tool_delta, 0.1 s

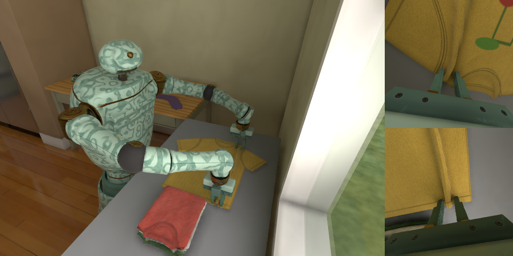R 100 696 567, 0 100 -1, 92 0 -39, 25. L 254 696 925, 0 100 -1, -92 1 40, 24. Base. Camera 710, 0 53 85, 100 0 0

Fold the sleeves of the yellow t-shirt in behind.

R499501503500500500504 L500500503500500500504 B500500500
